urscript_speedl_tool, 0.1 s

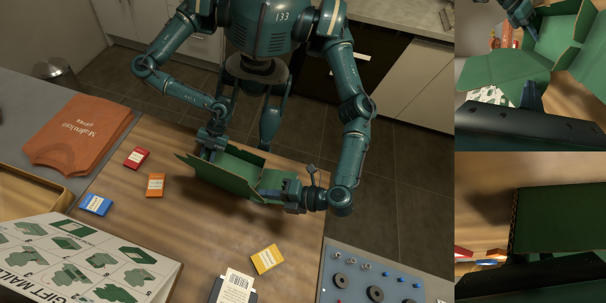R -41 771 452, -25 82 -51, 95 10 -30, 25. L 139 649 276, -82 50 29, 47 87 -17, 0. Base. Camera 1594, 4 84 54, 100 -5 0

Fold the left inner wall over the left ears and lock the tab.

speedl(in_tool([0.000, 0.000, 0.000, 0.00, 0.00, 0.00]), a=5) # right
rq_move(198) # right
speedl(in_tool([0.099, -0.060, -0.035, 0.00, 0.00, 0.00]), a=5) # left
rq_move(255) # left
set_base([0.000, 0.000, 0.00])
